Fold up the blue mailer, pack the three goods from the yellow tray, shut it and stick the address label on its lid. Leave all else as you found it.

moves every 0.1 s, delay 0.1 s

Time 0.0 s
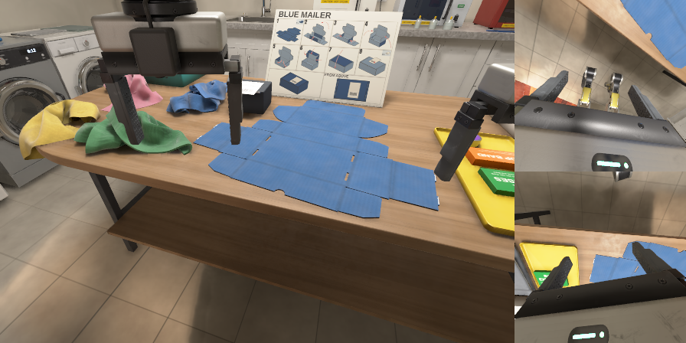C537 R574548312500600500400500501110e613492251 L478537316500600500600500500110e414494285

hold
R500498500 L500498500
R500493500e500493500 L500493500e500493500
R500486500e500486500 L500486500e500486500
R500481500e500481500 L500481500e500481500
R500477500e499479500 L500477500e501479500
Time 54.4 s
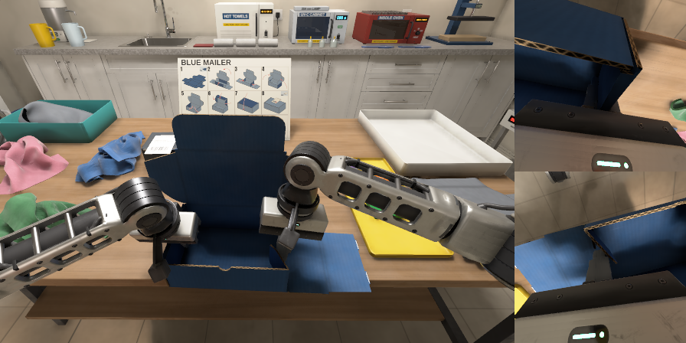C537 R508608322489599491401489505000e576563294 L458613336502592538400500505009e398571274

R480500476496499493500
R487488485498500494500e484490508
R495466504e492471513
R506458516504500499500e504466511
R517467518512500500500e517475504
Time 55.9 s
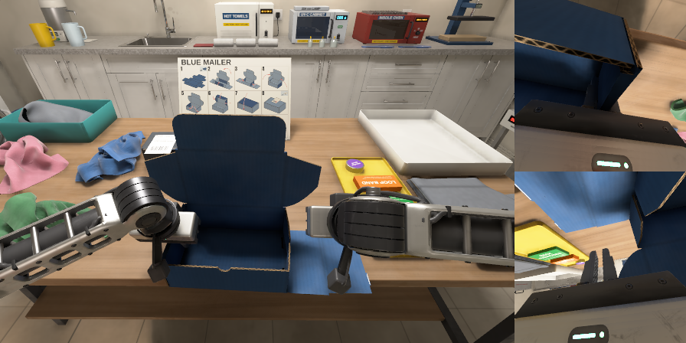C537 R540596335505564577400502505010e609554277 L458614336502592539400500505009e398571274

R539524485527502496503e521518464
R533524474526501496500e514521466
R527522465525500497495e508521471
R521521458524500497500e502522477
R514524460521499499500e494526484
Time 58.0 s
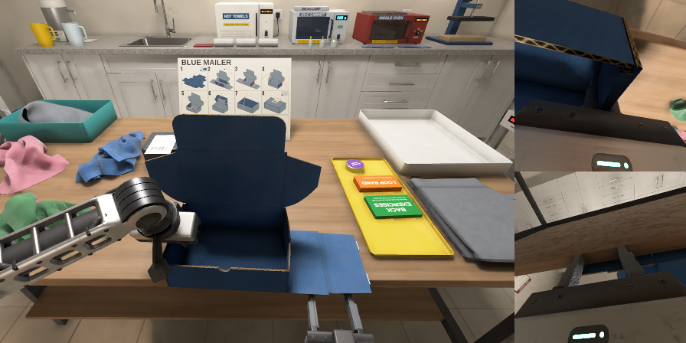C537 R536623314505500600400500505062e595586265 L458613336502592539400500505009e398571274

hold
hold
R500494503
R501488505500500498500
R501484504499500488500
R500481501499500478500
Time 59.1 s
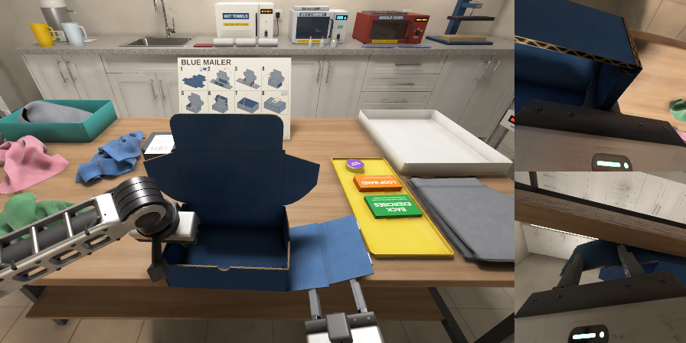C537 R535609315505500600414551504062e598580268 L458613336502592538400501505009e398571274

R489483501499500473500e496503499
R487484500499500473500e493506500
R485486501499500473500e491507501
R484488501499500473500e489508502
R483489501499500473500e488509501
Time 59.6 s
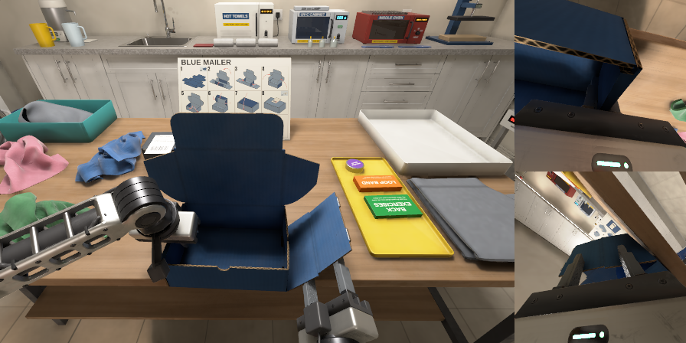C537 R528600316505500600451587502062e595583268 L458613336502592538400500505009e398571274

R481491503499500473500e486509502
R481492507499499473500e485508503
R485494516499499475500e488505504
R489496524500500478500
R492497529500500477500
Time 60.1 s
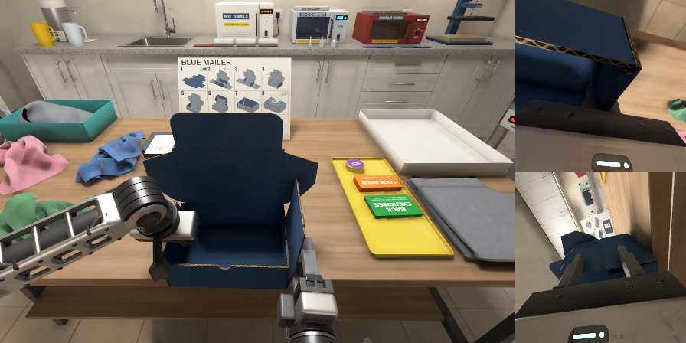C537 R519596320504501600499600499062e588586270 L458613336500592538400500501009e399571275

R494498531499500476500
R493499524499500474500 L506502501
R492501514499500473496e490491516 L508501503
R491503509498499472500 L508500505
R491504509498499472494 L508500506
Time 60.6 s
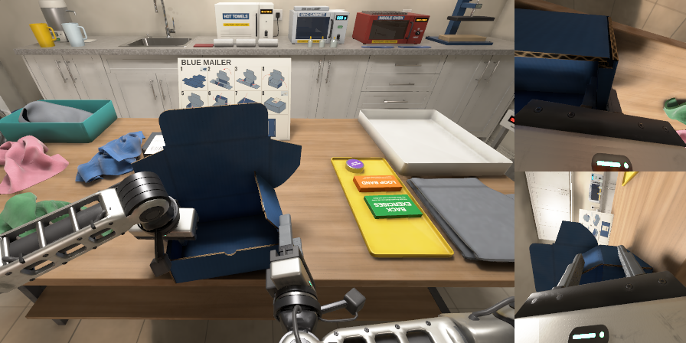C537 R516595331505500600546589498059e584582279 L456613338498593536400498500013e400571276

R491505508498500472500 L508500505
R492506508498500473496 L508501505
R492507508495498474500 L507501505
R492508509491498476500e494489512 L508501506
R493510510486497479500e496486513 L508501506
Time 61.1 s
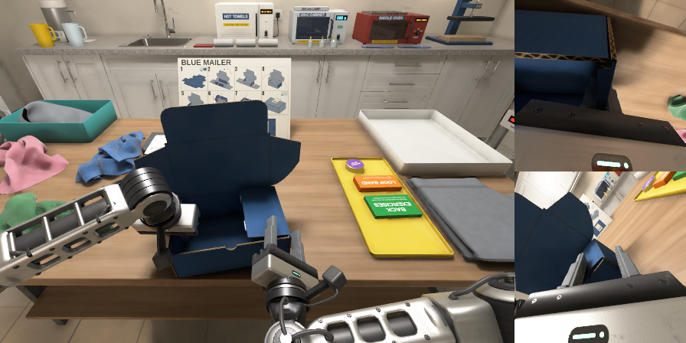C537 R513597334505504600584553493053e580578284 L457613341498593537400497501013e401571277

R494512510481496481496 L507501506
R494514508478495483504 L508500506
R495515507477494482504 L509500506
R495516505477493482500 L509500506
R496519504477492482504 L509500507
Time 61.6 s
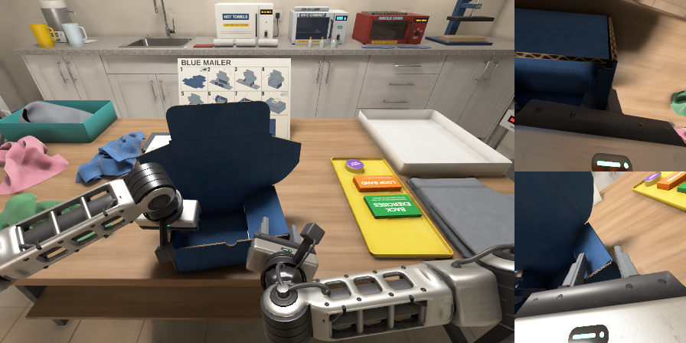C537 R511601338503538592597520488050e581570290 L456614344497593536400496501013e402570279

R497524504476492486500 L509500508
R498527503475494490490 L509499509
R500526503474496493500
R501523505475497496500
R501520507478497498500
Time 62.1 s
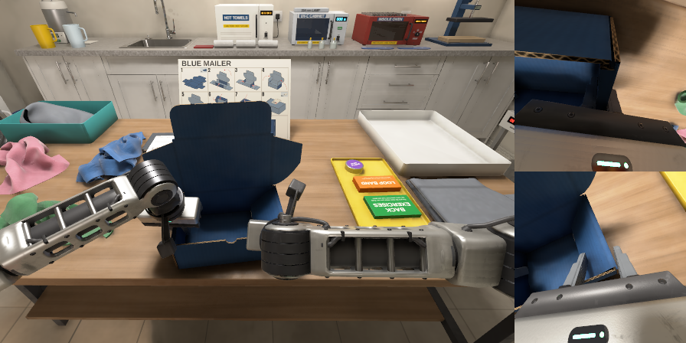C537 R511605339503575567600501494046e581563294 L456614346497593536400497501012e403570280

R500515510481498500490
R501510514485500501488
R502509516488501501486
R503506513493501500500
R506503508497502498490
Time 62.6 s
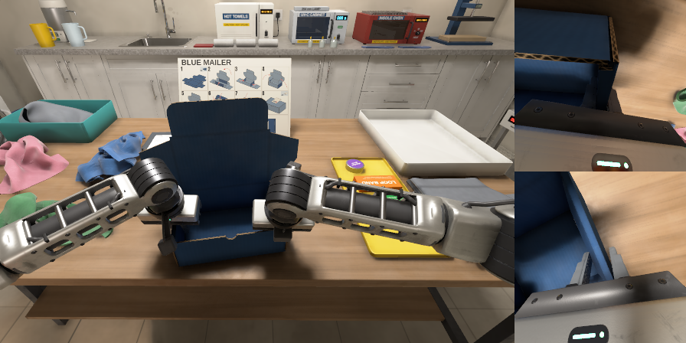C537 R512610343499591542600502497032e580560294 L456614346496594535400496498013e404570280

R507502504498503497490
R507501503498503496490
R508501503
R508501503
R508501504
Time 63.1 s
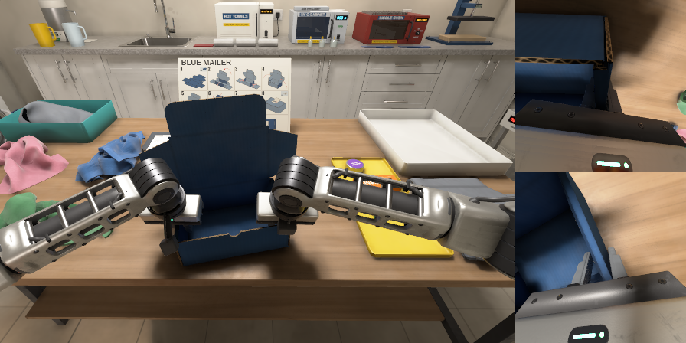C537 R513608344498591541600503499029e581559294 L457614346498593536400498500013e404570280

R507502504
R506503504499504496490
R506505504
R506512503
R506521503
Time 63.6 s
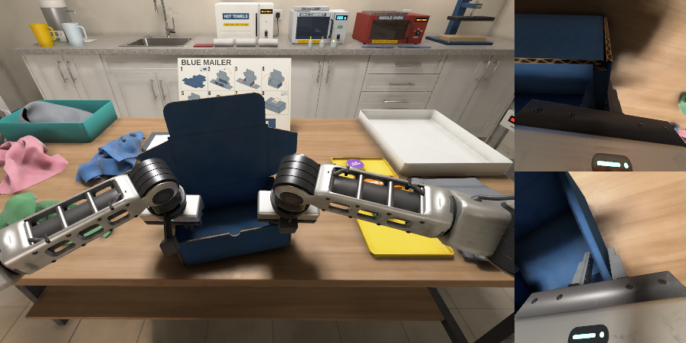C537 R513608344498591541600503500029e582559294 L457614346498593536400498500013e404570280

R506525504499505496500
R507525505
R507530506
R507535507
R508533505498507494490
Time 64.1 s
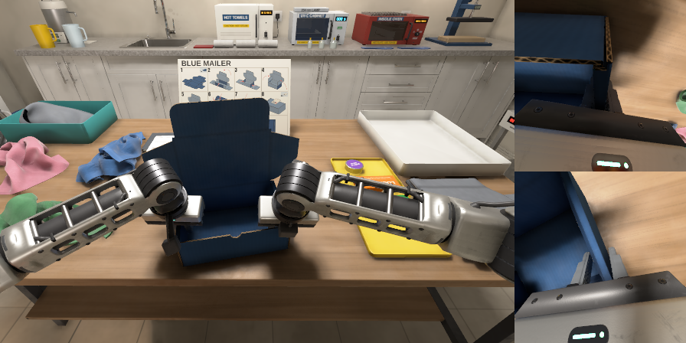C537 R513612345495591542600505501032e581562294 L457614347496593535400496500014e404570281

R508527503498507494490
R508524502498506494490
hold
hold
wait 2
R509511499
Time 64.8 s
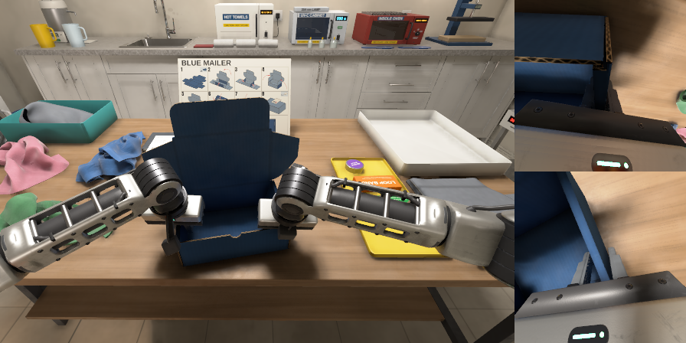C537 R513614346494591542600506501030e581562293 L457614347496593536400496500014e404570281

R509502497498507493510
R507500499498506493507
R502499501
R497496502
R491492502
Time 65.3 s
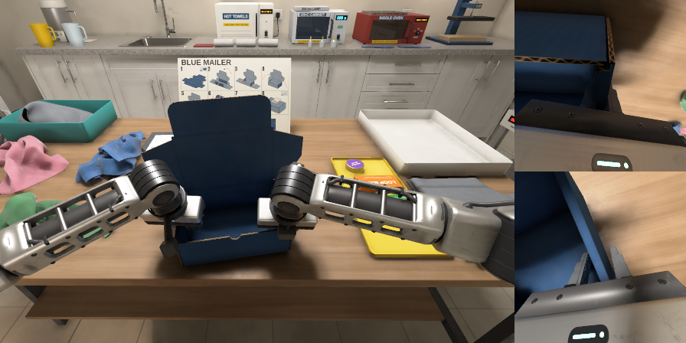C537 R513612344501592540600500497037e579561294 L458613346500592538400498503013e403570280

R493493502
hold
hold
R497496499500500500507
R495492499
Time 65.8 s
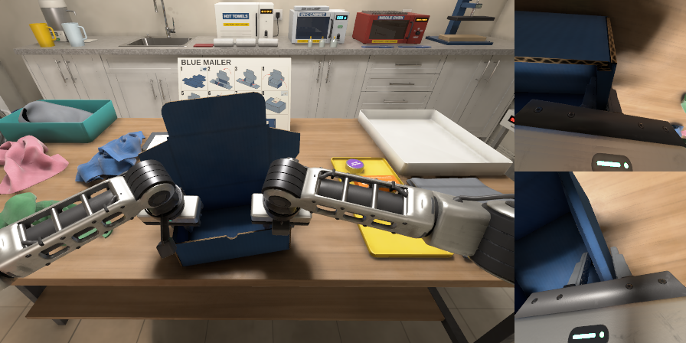C537 R512610344502592540600499496040e577560295 L458613346502592538400500503013e402570279

R495492499
hold
hold
hold
R499503501501496501500 L501501500501497502500
R498507501501492501500 L501501500501492502500
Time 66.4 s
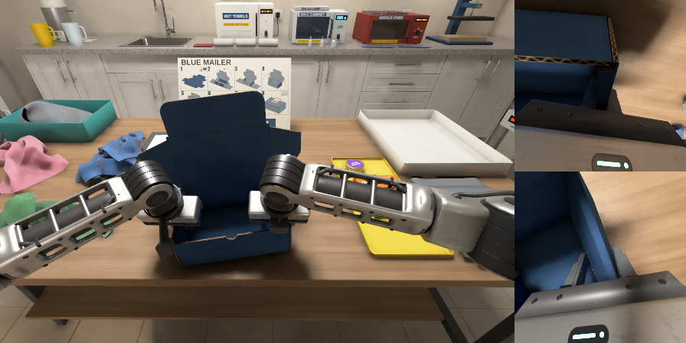C537 R511608344502592540600499497046e577559296 L458613346503592539400501503012e402570279

R498510499500490500500 L501501500501490502500
R498509499500491500500 L500502501502491501500
R498505500500494501500 L500510502502495501500
R499501501500498501497 L500517503
R498497506 L500518503
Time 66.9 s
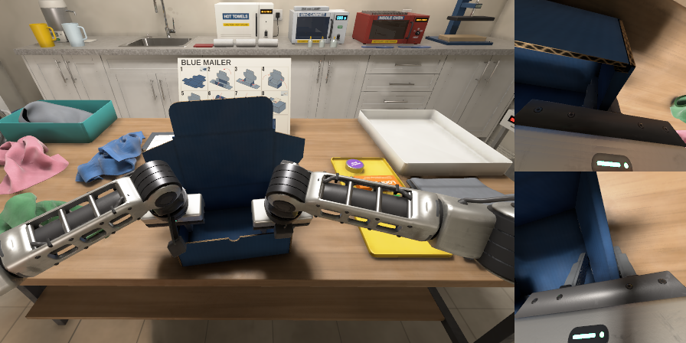C537 R510612345496591540599499511047e579560295 L458613347497593538401501489010e405571280

R497494511500500501496
R497494515
R497496518500499501496
R497498518 L501515501504502502500
R497499517501500501500
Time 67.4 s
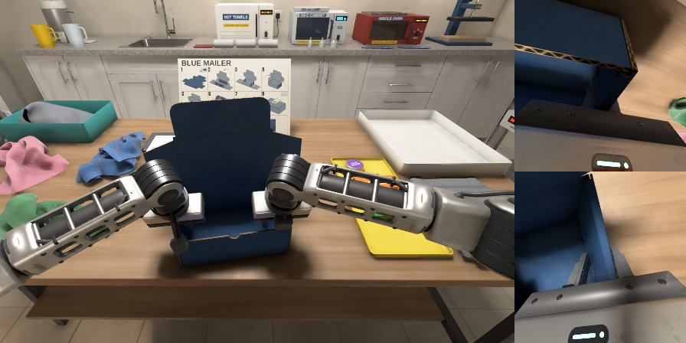C537 R510610350496592539599499511040e576559297 L457614347495593537401500487009e405572281

R499501512
R499501506
hold
hold
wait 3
R500501501 L500501501500500500500
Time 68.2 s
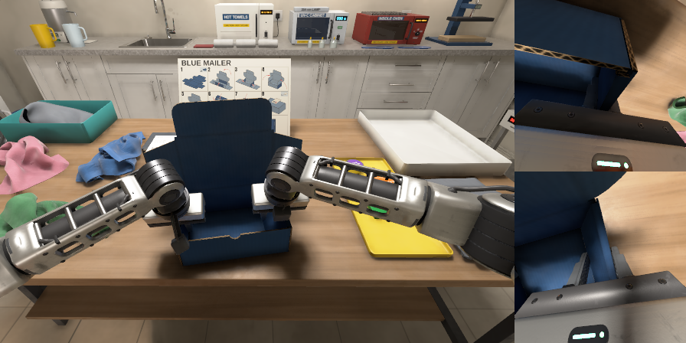C537 R510610354495591540599500511040e575558297 L457614347495593537401499487009e406572281

hold
hold
hold
hold
R500501501 L501509500503502500500
R500501502 L502515500504503500500
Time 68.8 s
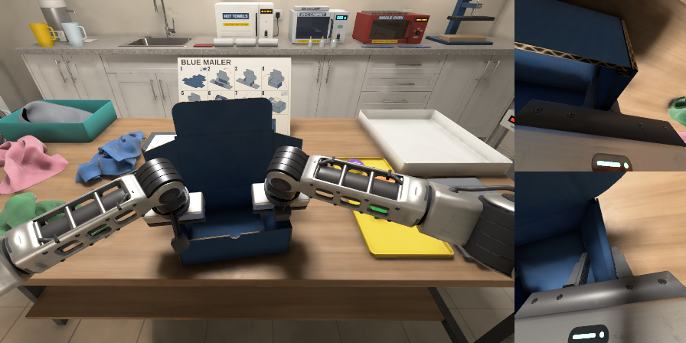C537 R510610353495591540599500511040e576558297 L458614347495593537401500487009e406571281

L502517500505503501500
hold
hold
hold
R501504507500499500490
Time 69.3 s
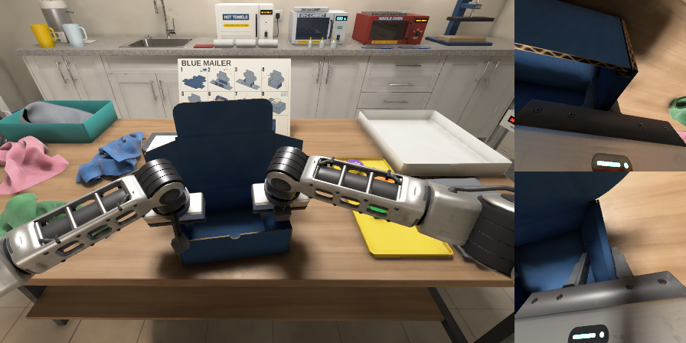C537 R510610354495591540599500511040e575558297 L458614348495593537401500487009e406571281

R502506511500497500490
R501504509500497500490
R502501506500499499490 L502517500504503500500
R503498505500500499490
R504497505500500499490
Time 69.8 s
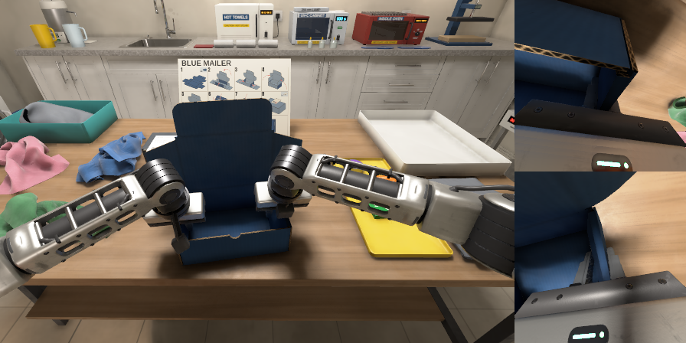C537 R511610357494592540599501514024e576558297 L458614348495593537401500486009e406572281

R505497505501500499490
R505496505501500499490
R505496505501500499490
R504497505501501498491
R503498505501501499492
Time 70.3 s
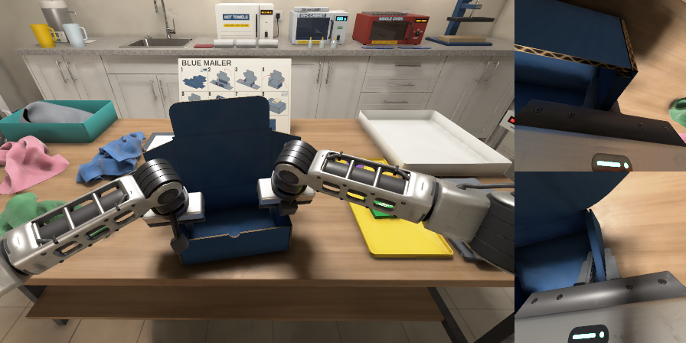C537 R512609357494592539599501514016e577557297 L458614348496593537401501487009e405572281

R502500505
R502508505501500499500
R502516505
R501519506501501499494
R502523506
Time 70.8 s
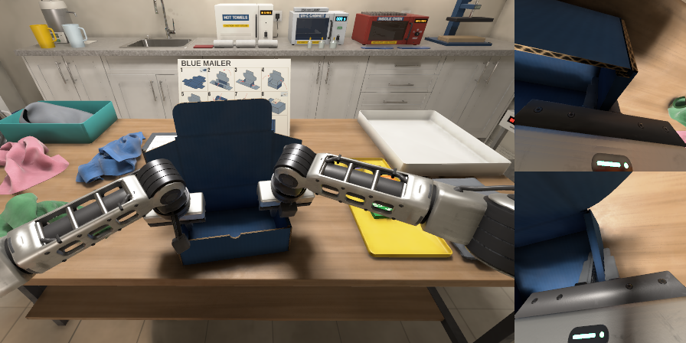C536 R513611358494591540599501515013e577559297 L457614348495593537401500486009e406572282

R501529507
R500530505
R500528504
hold
hold
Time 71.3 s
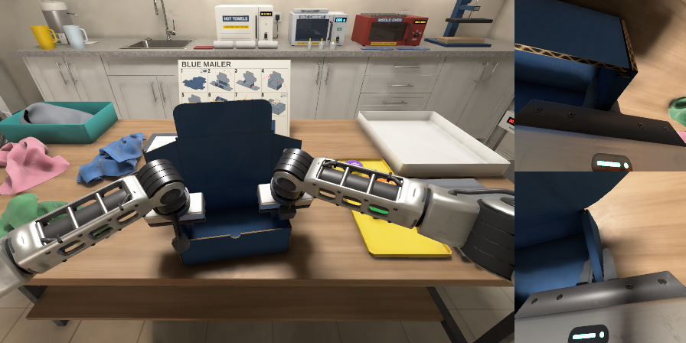C536 R513613359494591540599500514011e575559298 L457614349495593537401500486009e406572282

hold
R500525504501500500490
hold
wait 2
R500523504
R500510502
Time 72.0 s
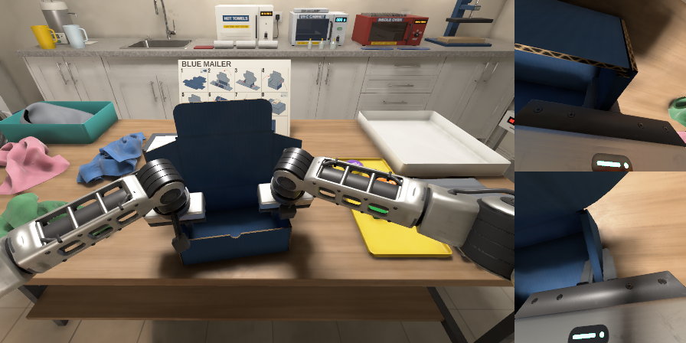C536 R513613359494592540599500514010e575559298 L457614349495593537401500486009e406572282

R500497501
R500494500
hold
hold
R498499503502499502497
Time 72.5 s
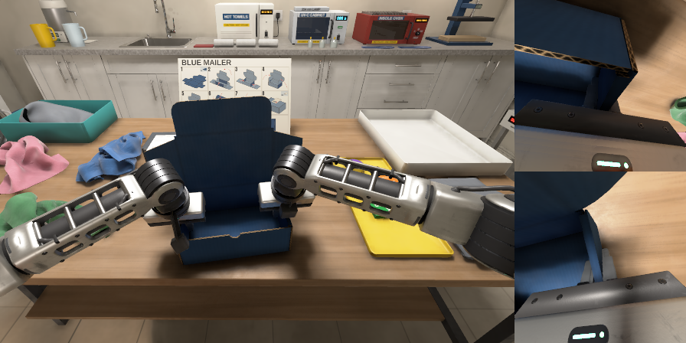C537 R514612357496592539599499513009e576558297 L458614348496593537401501488009e405571281

R498502503
R498505503
R498510504502499502507
R498514505
R498519505
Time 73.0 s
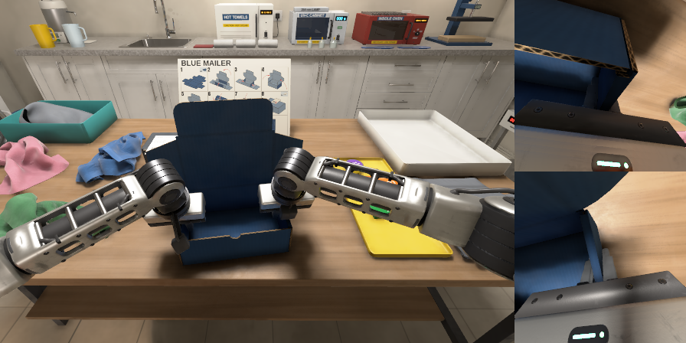C537 R513613358495592540599500514010e576559297 L458614348495593537401500487009e406572282

R498524505
R499524505
R499524505
hold
hold
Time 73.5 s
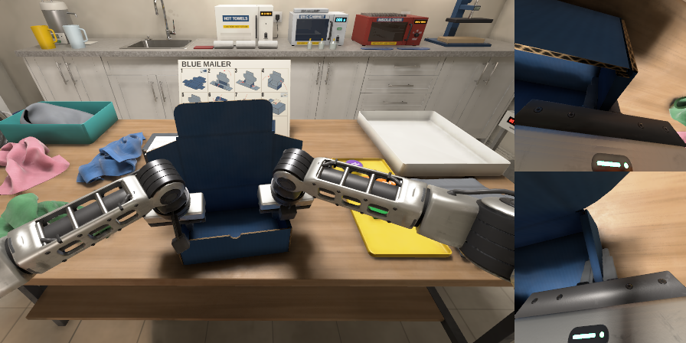C536 R513614358495592539599500514010e575560297 L458614349495593537401500487009e406572282

hold
R499516504501500500492 L501511500503502500500
R499509503 L500506500502502500500
R499501502500500500500 L500500500501501500500
R500495501 L500495500500501500500
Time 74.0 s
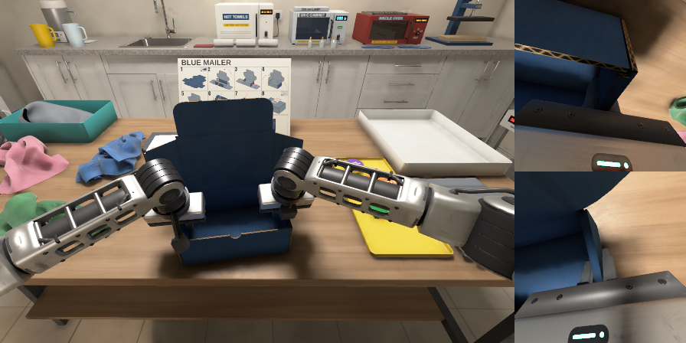C537 R513613357495592538599499514010e576559296 L458613347495593537401500487009e406571281

R500493501 L500494500500501500500
hold
R500500500
hold
hold
hold
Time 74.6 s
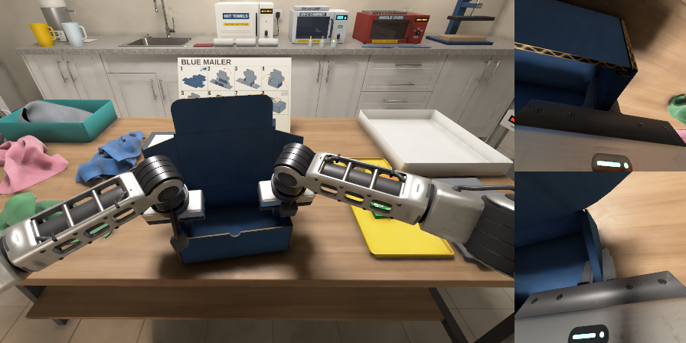C537 R513612357495592538599499514009e576558296 L458612347495593537401500487009e405571281

B504500503
B515500511
B530501523
B543501533
R499502502 L499502501 B552502539
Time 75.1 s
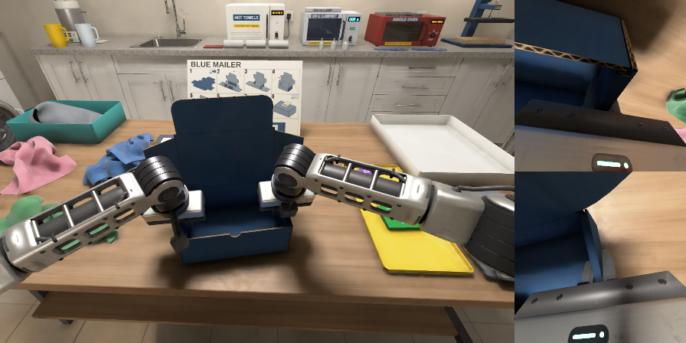C537 R513612357495592539599499514009e576558296 L458612347495593538401500487009e405571281

R499501501 B554502541
B551502539
B542501533
B530501523
B514500511
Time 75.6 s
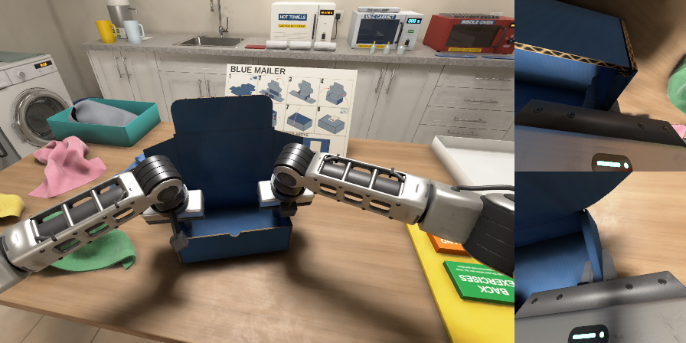C537 R513612357495592538599499514009e576558296 L458612347495593537401500487009e405571280

R501499499 L502499499
hold
hold
hold
L500500500
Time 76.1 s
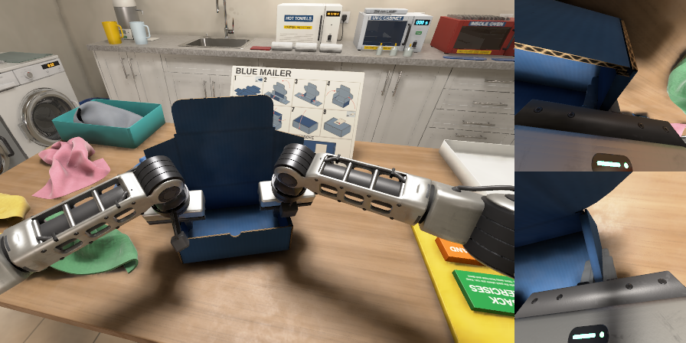C537 R513612357495592538599499514009e576558296 L458612347495593537401500487009e406571281

hold
hold
R515500495500503500500 L514500501500503500500
R530500490500506500500 L529500501500506500500
R536501488500507500500 L535500501500507500500
R533501488500507500500 L533500501500507500500
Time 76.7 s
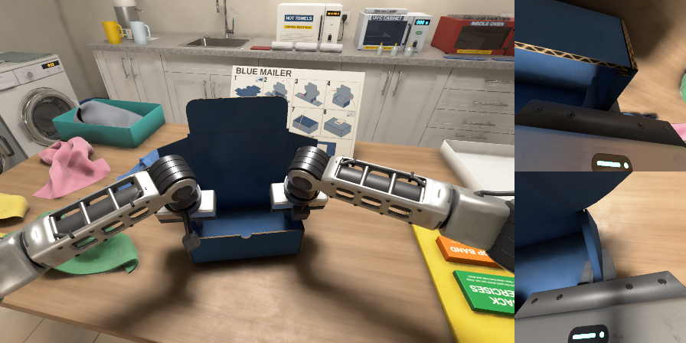C537 R524612354498592539600500507009e585559293 L468612348497593537400499494009e411571285

R530501489500506500500 L530501501500507500500
R526502490500506500500 L526502501500506499500
R515505494 L515505500499504499500
R504507498 L504506500
R500505500 L500505500
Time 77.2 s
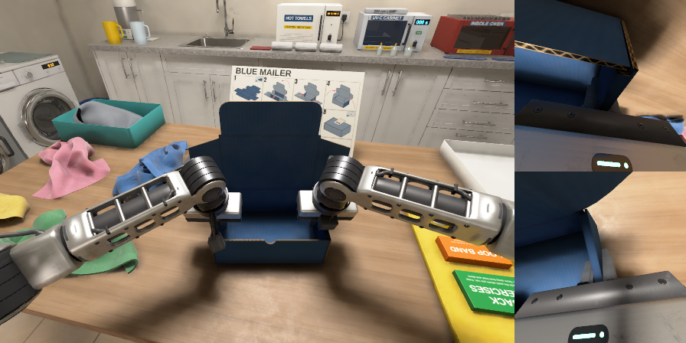C537 R535613350501592539600500499009e594559288 L478614348501593537400500502009e419572288

hold
hold
R500500500500500500500 L500500500500500500500
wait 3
R500500500500500500520 L500500500500500500521
L500501499
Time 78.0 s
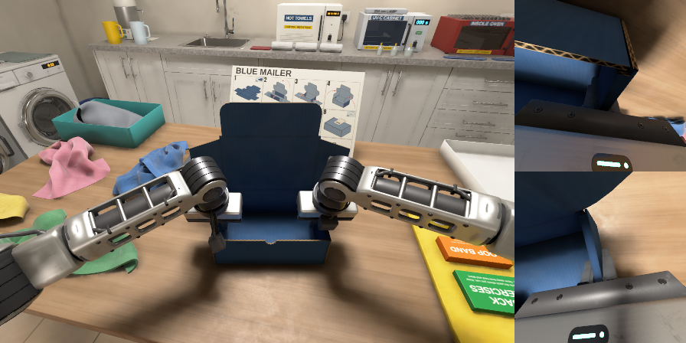C537 R535613350501593538600500499011e594559288 L478614348501593536400500502009e419572288

L500502499501501500500
hold
R500492497501500500500 L499494496
R499471488 L499471488
R501453480501501500500 L497450482500499500500
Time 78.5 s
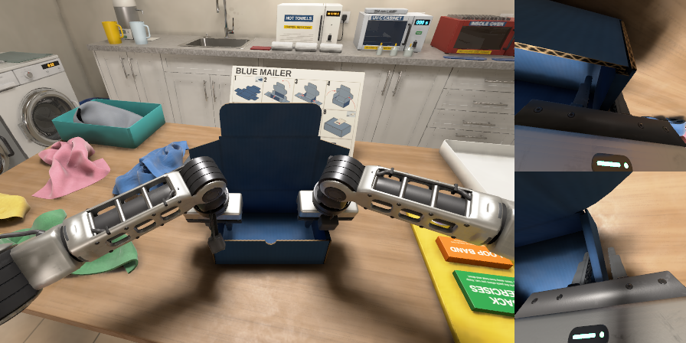C537 R535610348500592538600500499029e596557287 L478611346501593536400500502030e417570288

R506448477500503500503 L493446478499497499500
R517457477498510502513 L483457477496491496500e483484500
R537476477496522505500 L463477477490481490500e466484489
R553493477494532506512 L447493481485473486503e452485477
R561504476493537507500 L440502490483470484500e454490470
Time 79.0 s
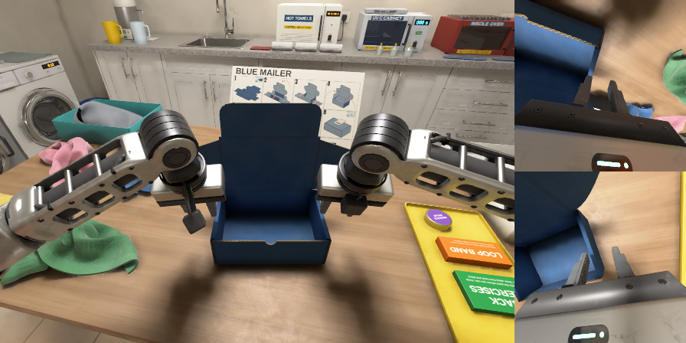C537 R546590336504594535597505475053e608550280 L467590335504596528402510481031e403562284

R562509476493539508511 L442505501483469484500
R560512476493537508500 L449504512483470484500
R558514477493535507510 L465497521483470484503
R556515478493535507500 L491485529483469484500
R555515478493535507511 L515473535484469484500
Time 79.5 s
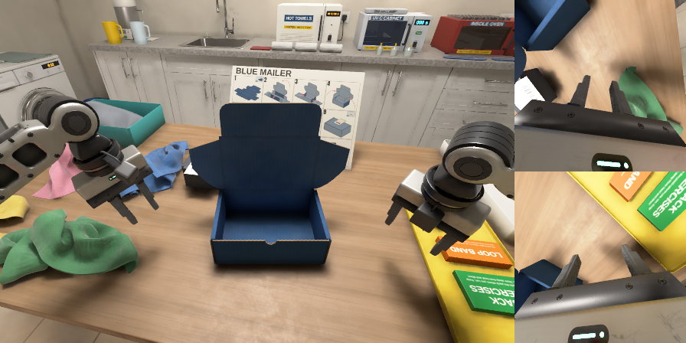C537 R579595322509598517556509418075e623546257 L442590340527596504436521426036e396560279

R555515478494534507500 L529466538484469484500
R554514478494534507511 L534464539484470485503
R553513478494534507500 L534464540484470485500
R545511481495528505500 L529469534487475487500
R524506490497515503500 L516484518493486493500
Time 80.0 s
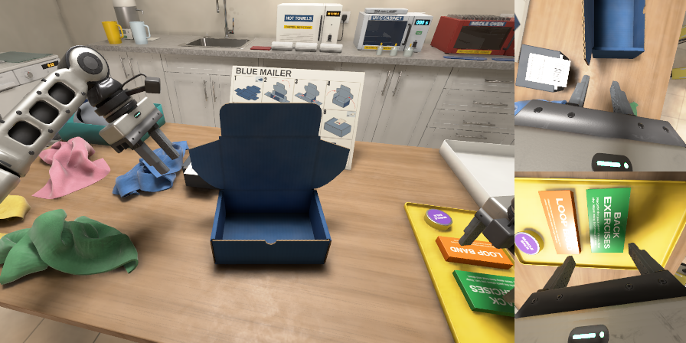C537 R609603310501600502493502400097e629538240 L457571361554584499492504400039e415550296

hold
hold
R499500500
hold
R500501500
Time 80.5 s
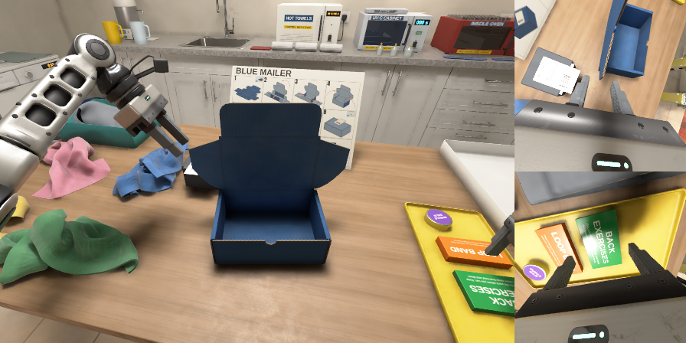C537 R612604309500600500485500401097e629538239 L460569363557582500500500400039e416549297

R500512499
R500526497
R500527498
R500520499
R500511500
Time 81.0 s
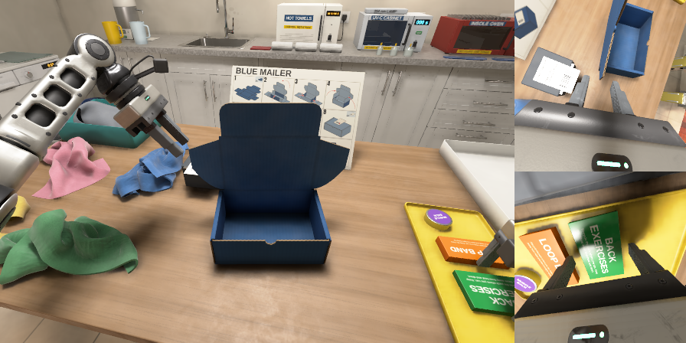C537 R612615308500600500485500401097e629540240 L460569363557582500500500400039e416549297

R500504500500501500500
R500500500
R500499500500500500496
hold
R500500500500500500496
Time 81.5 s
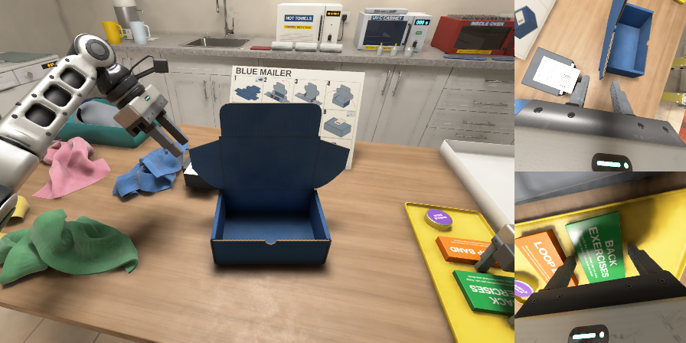C537 R612615308500600500485500401093e629541240 L460569363557582500500500400039e416549297

hold
R500500500500500500496
hold
R500500500500500500496
hold
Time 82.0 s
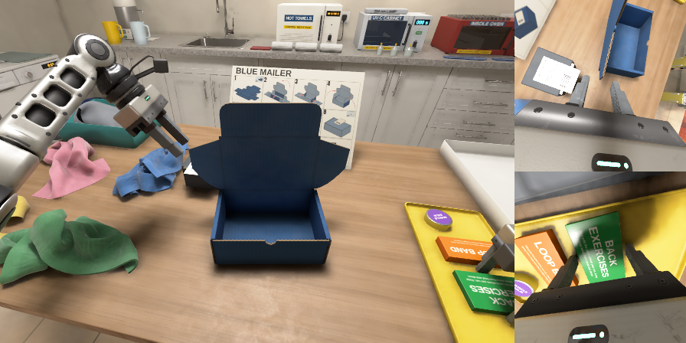C537 R613615308500600500484500401082e629541240 L460569363557582500500500400039e416549297

R500500500500500500496
hold
R500500500500500500496
hold
R500500500500500500496
